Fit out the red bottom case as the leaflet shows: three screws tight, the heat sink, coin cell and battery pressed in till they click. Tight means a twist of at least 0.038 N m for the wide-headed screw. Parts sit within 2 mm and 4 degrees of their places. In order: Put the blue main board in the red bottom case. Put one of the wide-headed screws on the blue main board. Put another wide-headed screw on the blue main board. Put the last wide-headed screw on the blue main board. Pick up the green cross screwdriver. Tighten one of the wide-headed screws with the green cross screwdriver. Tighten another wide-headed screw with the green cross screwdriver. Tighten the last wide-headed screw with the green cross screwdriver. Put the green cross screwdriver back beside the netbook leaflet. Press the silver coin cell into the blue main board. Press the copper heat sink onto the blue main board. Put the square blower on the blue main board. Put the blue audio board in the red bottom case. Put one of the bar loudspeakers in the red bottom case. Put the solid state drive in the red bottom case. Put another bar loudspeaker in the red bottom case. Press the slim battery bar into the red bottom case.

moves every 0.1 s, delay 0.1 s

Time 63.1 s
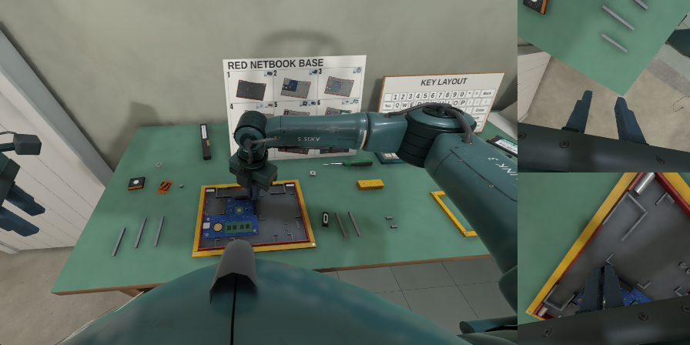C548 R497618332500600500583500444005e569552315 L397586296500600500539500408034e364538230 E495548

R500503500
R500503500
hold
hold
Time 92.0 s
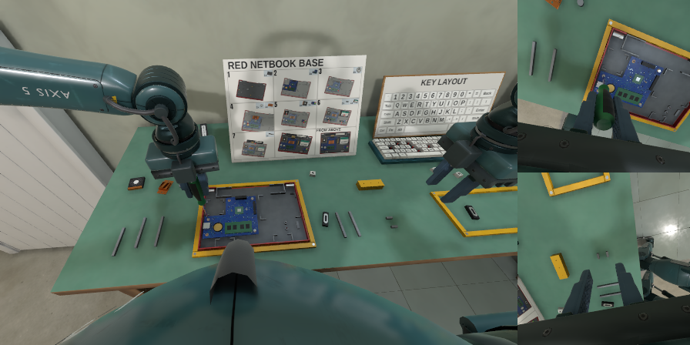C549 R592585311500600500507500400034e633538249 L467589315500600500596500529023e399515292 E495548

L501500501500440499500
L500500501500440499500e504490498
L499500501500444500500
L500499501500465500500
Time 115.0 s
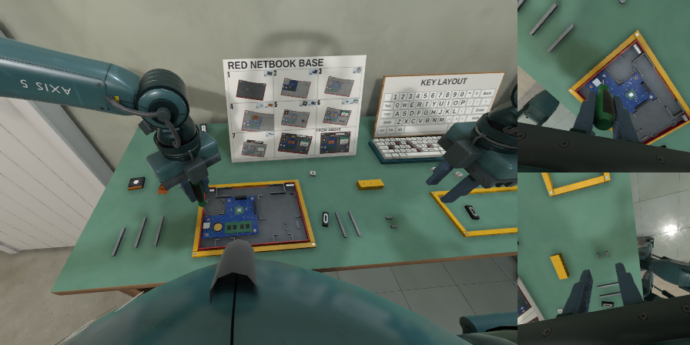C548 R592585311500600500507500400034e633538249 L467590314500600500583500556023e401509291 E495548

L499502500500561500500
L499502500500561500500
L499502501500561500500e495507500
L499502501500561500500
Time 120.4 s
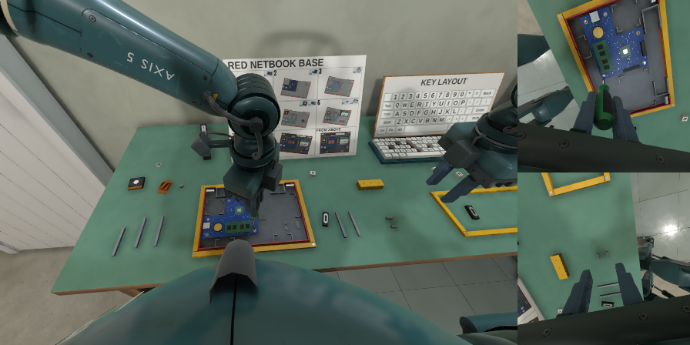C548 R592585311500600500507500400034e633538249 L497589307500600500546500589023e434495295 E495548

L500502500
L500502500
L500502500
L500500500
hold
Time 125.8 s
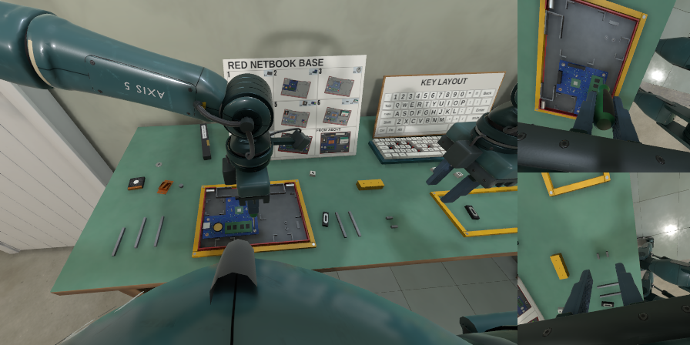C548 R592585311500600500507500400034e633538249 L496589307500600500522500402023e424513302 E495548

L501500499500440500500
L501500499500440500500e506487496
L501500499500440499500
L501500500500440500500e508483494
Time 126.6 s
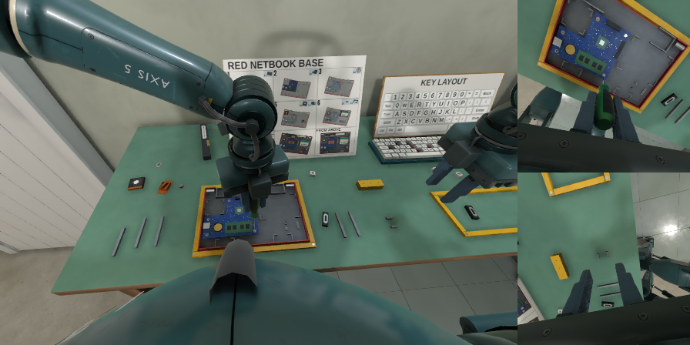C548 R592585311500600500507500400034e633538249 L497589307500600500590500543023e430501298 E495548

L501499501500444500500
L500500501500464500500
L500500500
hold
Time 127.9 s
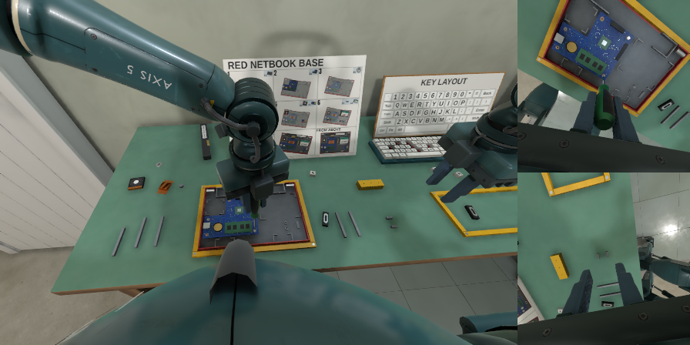C548 R592585311500600500507500400034e633538249 L497590307500600500596500529023e431501298 E495548

L498502500500561500500
L499502500500561500500e493513505
L499502500500561500500
L499502501500561500500
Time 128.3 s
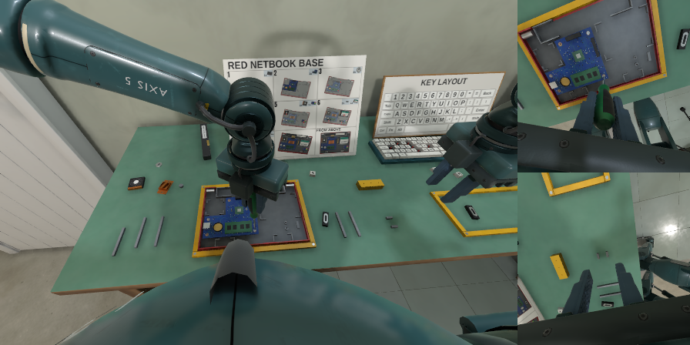C548 R592585311500600500507500400034e633538249 L496590307500600500583500443023e427508301 E495548

L499502501500561500500
L499502501500561500500
L499502501500561500500e497509502
L500502501500561500500
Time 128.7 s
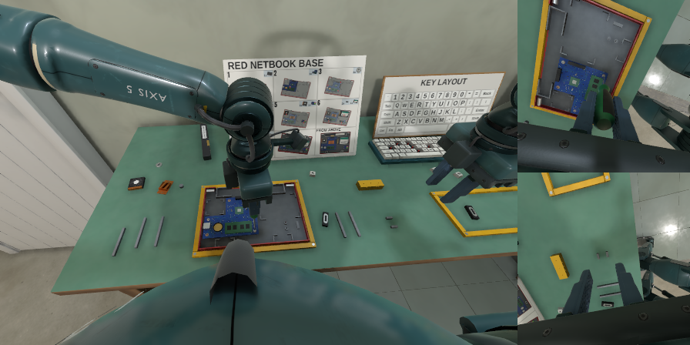C548 R592585311500600500507500400034e633538249 L496590307500600500507500400023e424514303 E495548

L500501501501561500500
L500501501501561500500
L500501501500560500500
L501501501500560501500
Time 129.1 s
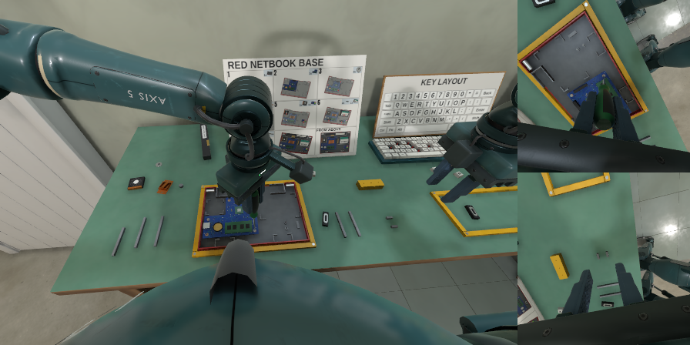C548 R592585311500600500507500400034e633538249 L496590307501600500426501432023e423518304 E495548

L501501501500560500500e500507502
L501501500500561500500
L501501500500560500500
L501501500500556500500
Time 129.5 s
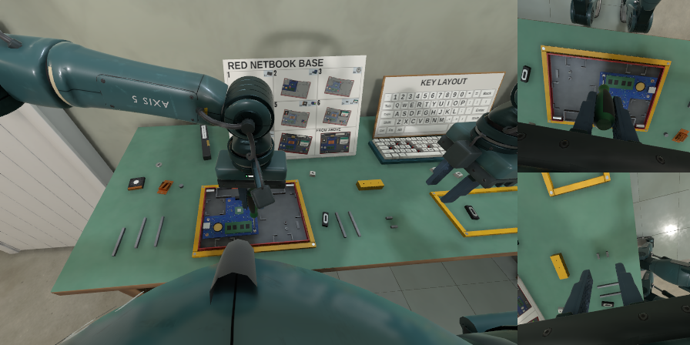C548 R592585311500600500507500400034e633538249 L496590308500600500401500516023e423522305 E495548

L501499500500535500500
L500497499500509500500
L500497500500478500500e499491498
L499498500500453500500
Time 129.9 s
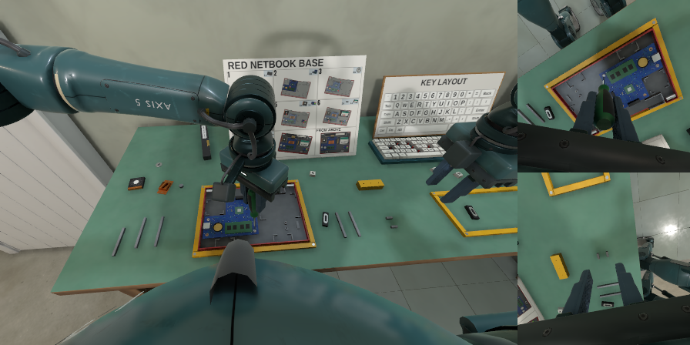C548 R592585311500600500507500400034e633538249 L496590308500600500422500562023e423524305 E495548

L499499500500442500500
L499500500500440500500
L499500500500440500500
L499500499500440500500e500488497
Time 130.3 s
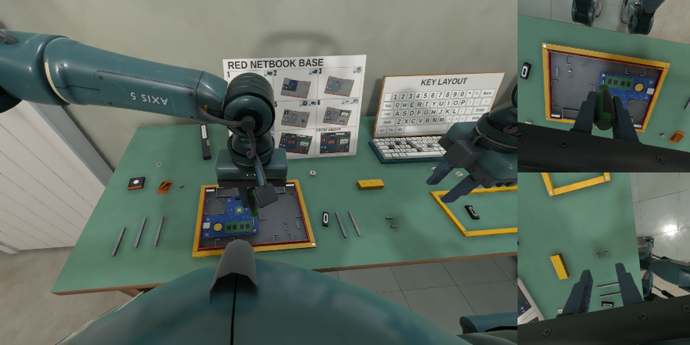C548 R592585311500600500507500400034e633538249 L496589308500600500401500489023e423520304 E495548

L499500499500440500500
L500499500500440500500
L500500499500440500500
L500500499500440499500e502489497
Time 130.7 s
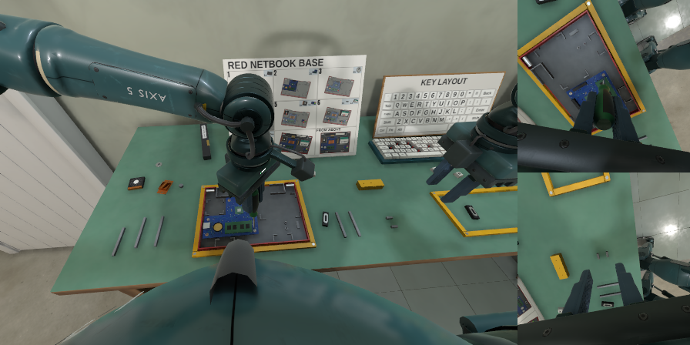C548 R592585311500600500507500400034e633538249 L496589307500600500447500415023e424516303 E495548

L500500499500440499500
L500499499500440500500
L500500499499440500500e506485495
L501500499499440500500
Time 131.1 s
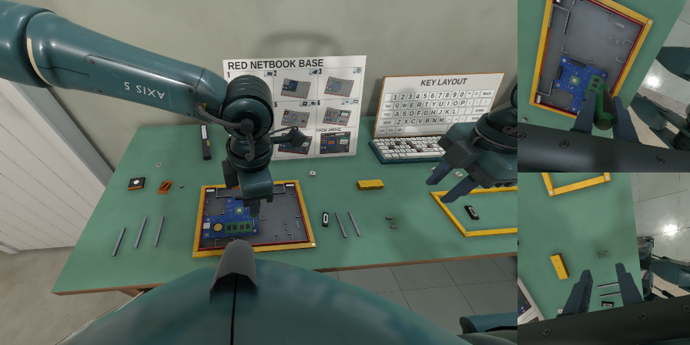C548 R592585311500600500507500400034e633538249 L496589307500600500533500405023e425511302 E495548

L501500500500440500500
L501500500500440500500
L501499499500440500500
L501499500500440500500
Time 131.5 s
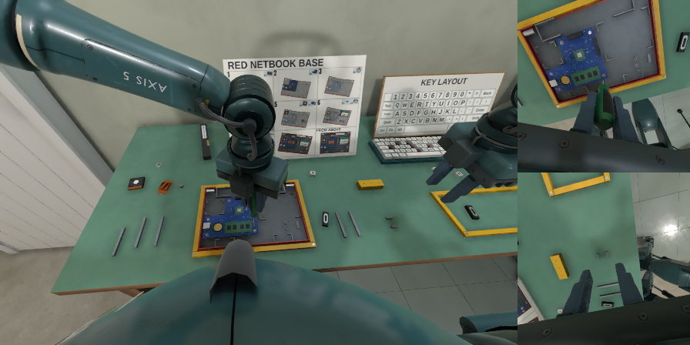C548 R592585311500600500507500400034e633538249 L496589307500600500594500466023e428505300 E495548

L501500500500440500500e511482492
L501500501500440500500
L501500501499440500500
L500500501499444500500
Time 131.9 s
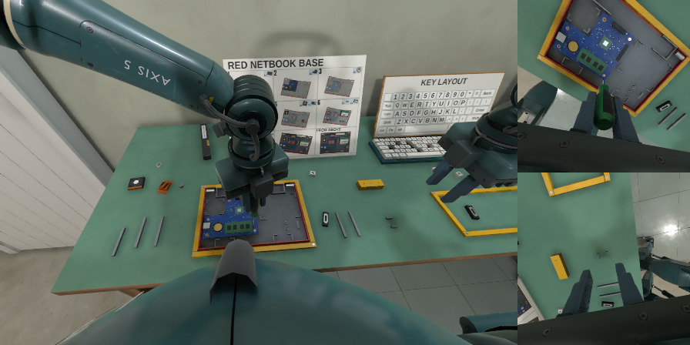C548 R592585311500600500507500400034e633538249 L497589307500600500585500553023e432498297 E495548

L500500501500465500500
L500499500500487500500
hold
L500500500
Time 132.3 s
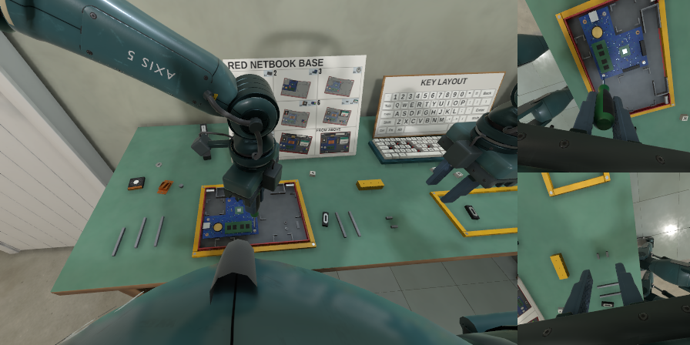C548 R592585311500600500507500400034e633538249 L497589307500600500545500589023e435494294 E495548

hold
L500503500501501500500
L500505500501505500500
L500504499500525500500
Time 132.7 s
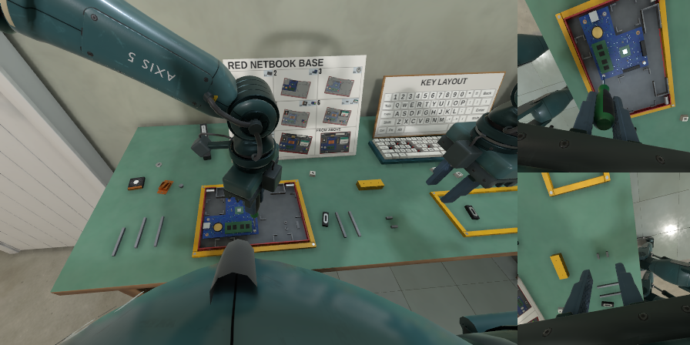C548 R592585311500600500507500400034e633538249 L497590307500600500547500588023e435494294 E495548

L500502499500547500500
L499502499500558500500
L499502499500561500500
L499502499500561500500e491516507
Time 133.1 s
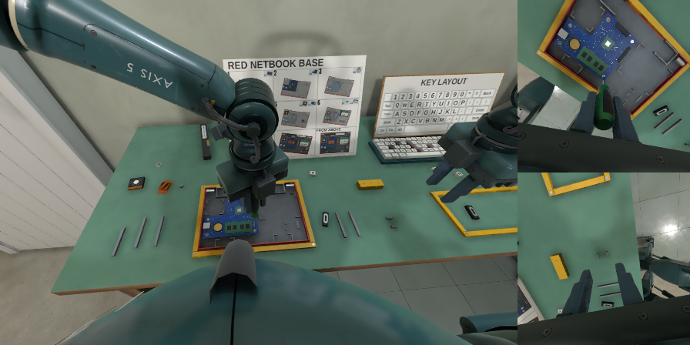C548 R592585311500600500507500400034e633538249 L497590307500600501592500539023e432499297 E495548

L499502500499561501500
L499502500500561501500
L498502500500560500500
L498502500500560500500
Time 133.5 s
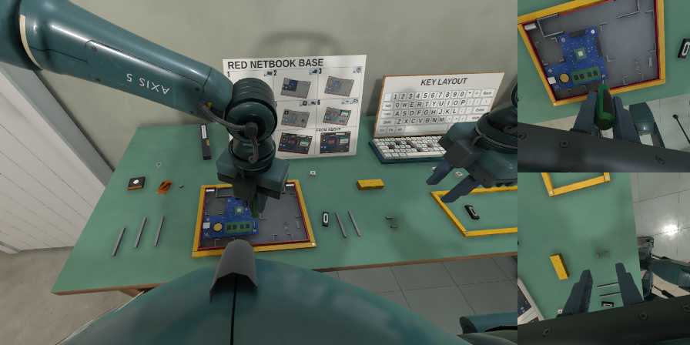C548 R592585311500600500507500400034e633538249 L496590307500600501588501453023e429505300 E495548

L498502501500561501500e494514505
L499502501500561501500
L499502501500561501500
L499502501500561501500e497511503
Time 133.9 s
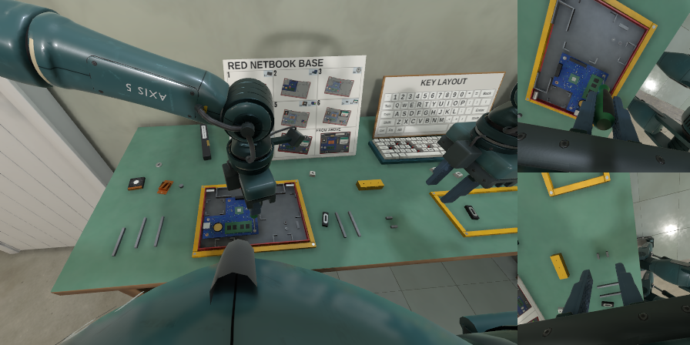C548 R592585311500600500507500400034e633538249 L496590307500600501518501402023e425511302 E495548

L499502501500561501500
L499502501500561501500
L500502501500561501500
L500502501500560501500e499510503
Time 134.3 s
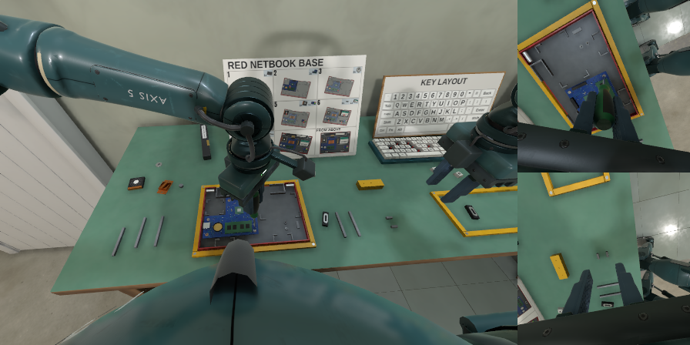C548 R592585311500600500507500400034e633538249 L496590307500600501434501425023e424516303 E495548

L500502501500560501500
L500502501500561500500
L500502501500561500500e500506501
L501501500500561501500
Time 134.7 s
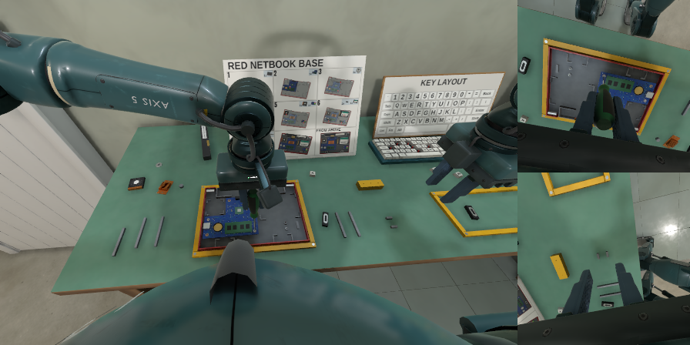C548 R592585311500600500507500400034e633538249 L496590308501600500400501504023e423521305 E495548

L501501500501557501500
L501499500501536500500
L500497500500509500500
L499497500500477500500
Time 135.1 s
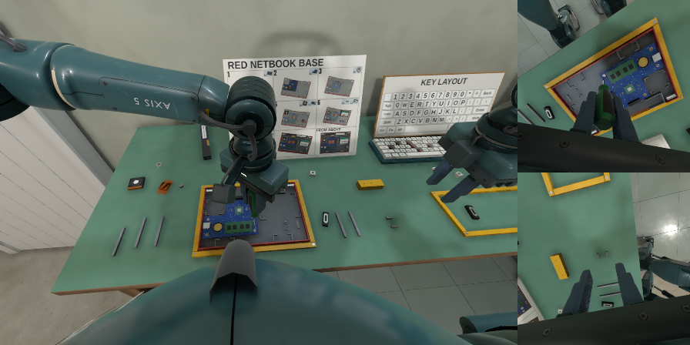C548 R592585311500600500507500400034e633538249 L497590308500600501423500564023e423522305 E495548

L499498501500453500500
L499500500500442500500e500491498
L499500500500440499500
L499500500500440499500
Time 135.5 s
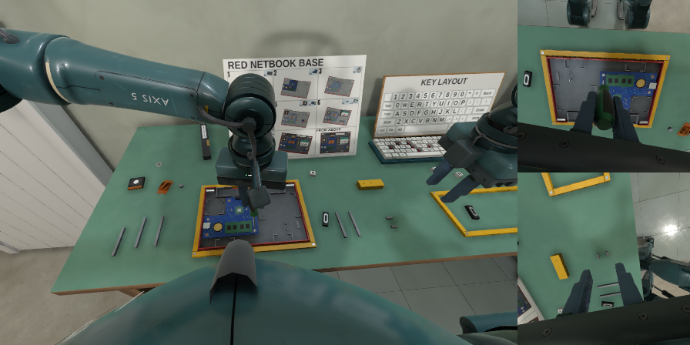C549 R592585311500600500507500400034e633538249 L496589308500600501400500500023e423520304 E495548

L499500500499440500500e501490498
L499499499499440500500
L500500499500440500500
L500500499500440500500e503489497
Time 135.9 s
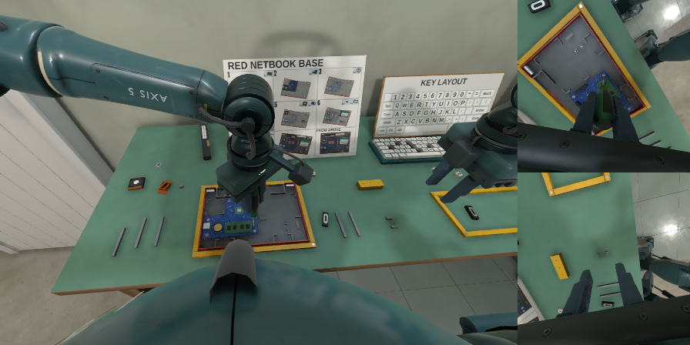C548 R592585311500600500507500400034e633538249 L496589307500600500437500422023e424516303 E495548

L500500499500440499500
L500499499500440499500
L500500499500440500500e505487496
L500500499500440500500
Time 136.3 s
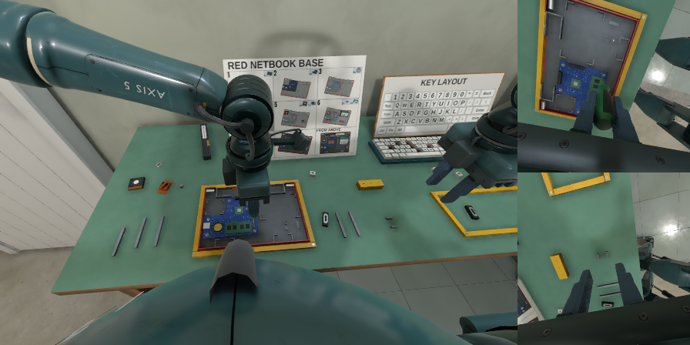C548 R592585311500600500507500400034e633538249 L496589307500600500522500402023e425512302 E495548

L500500499500440500500
L501500499500440500500e508485495
L501500499500440500500
L501499500500440500500
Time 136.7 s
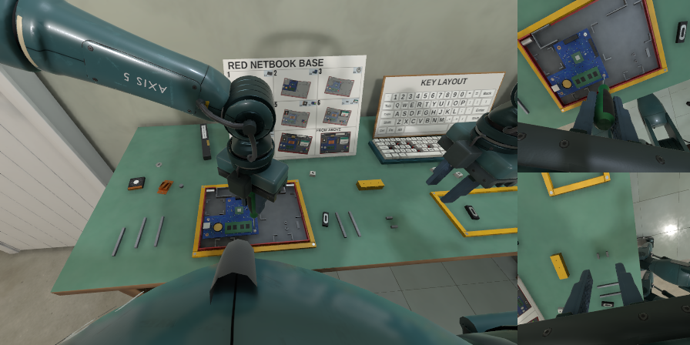C548 R592585311500600500507500400034e633538249 L496589307500600500590500456023e428506300 E495548

L501500500500440500500e510483493
L501500500500440499500
L502500500500440499500
L501500501500440500500
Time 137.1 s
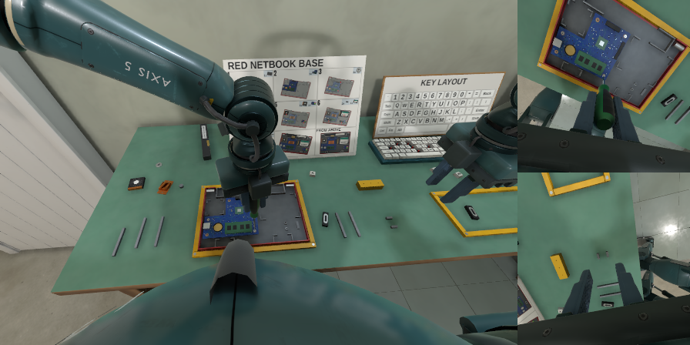C548 R592585311500600500507500400034e633538249 L497589307500600501590499543023e432499297 E495548

L501500502500444500500
L500499501500465500500
hold
L500500500500498500500
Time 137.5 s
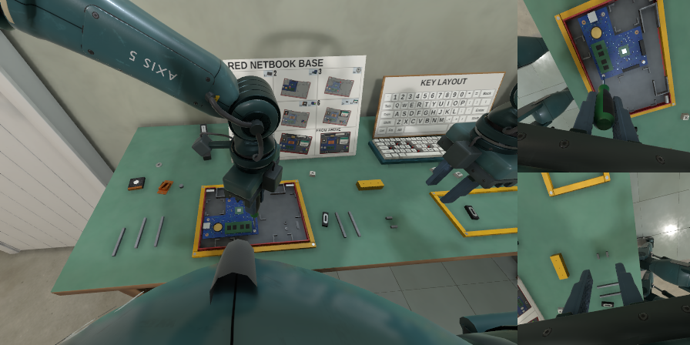C548 R592585311500600500507500400034e633538249 L497589307500600501546500589023e436493294 E495548

hold
hold
L500502500
L500505500499504499500
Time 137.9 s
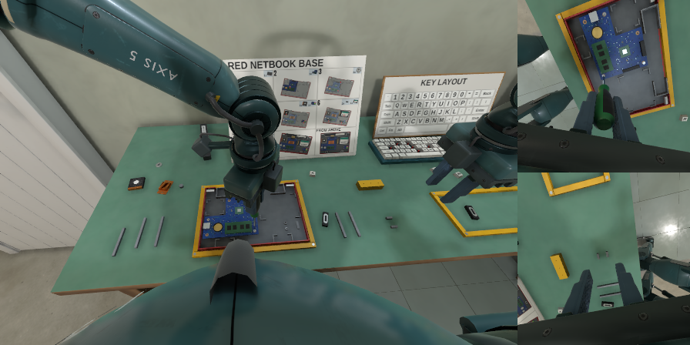C548 R592585311500600500507500400034e633538249 L497589307500600501546500589023e436493294 E495548

L500504499499525499500
L500502499500547500500
L499502499500558500500e489515508
L499502499500561500500
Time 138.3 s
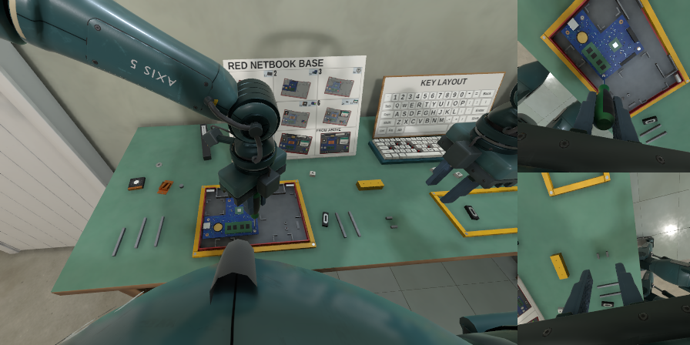C548 R592585311500600500507500400034e633538249 L497590307500600500581500559023e434496296 E495548

L499502499500561500500
L498502500500561500500
L498502500499561500500
L498502500500561500500
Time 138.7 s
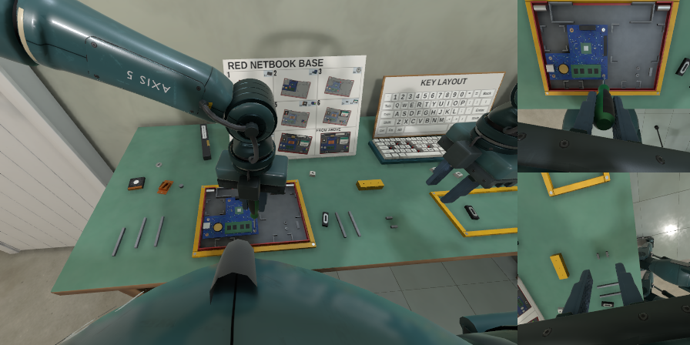C548 R592585311500600500507500400034e633538249 L496590307500600500596500473023e430503299 E495548

L499502500500561500500e493514505
L499502501500561500500
L499502501500560500500
L499502501500560500500
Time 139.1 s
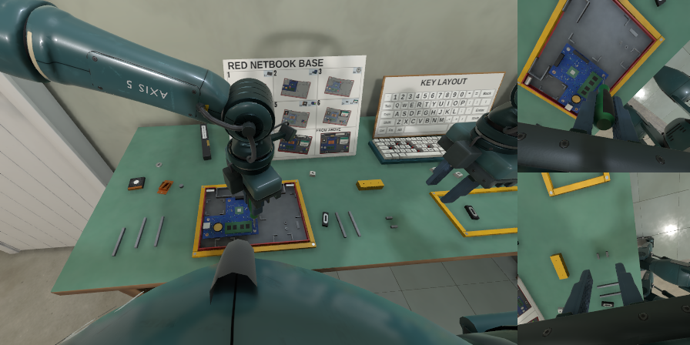C548 R592585311500600500507500400034e633538249 L496590307500600500539500408023e426509302 E495548

L499502501500561500500e496511503
L500502501500561500500
L500502501500561500500
L500502501500561500500
